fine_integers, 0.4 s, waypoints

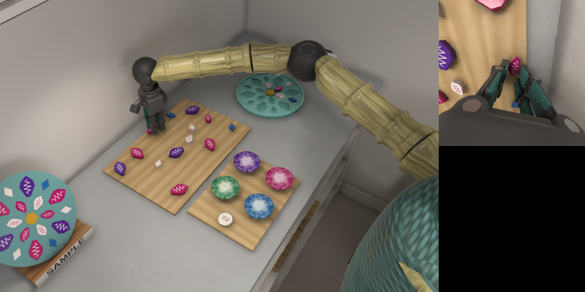R 969 -60 841, -1 0 -100, 97 -25 -1, 22. Base. Camera 142 542 1823, 45 -51 -74, -75 -66 0
96872,-6010,84056,-24794,-19195,172,2236,0,0,0

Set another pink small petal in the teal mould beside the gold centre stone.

96847,-6060,86099,-24997,-18917,172,49,-3,0,-3
